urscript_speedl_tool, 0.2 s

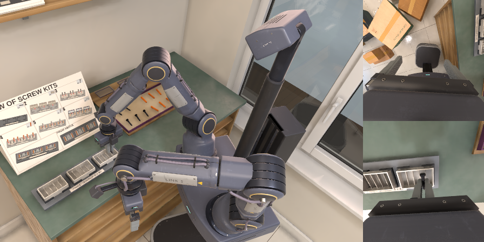R -179 1067 835, 0 100 0, 71 0 71, 7. L -46 816 427, 0 100 0, -35 0 94, 110. Base. Camera 1135, 9 71 70, 99 -13 0

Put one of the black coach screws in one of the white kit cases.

speedl(in_tool([0.006, -0.010, 0.014, 0.00, 0.00, 0.00]), a=5) # right
rq_move(239) # right
speedl(in_tool([0.000, 0.000, 0.000, 0.00, 0.00, 0.00]), a=5) # left
rq_move(0) # left
set_base([0.000, 0.000, 0.00])
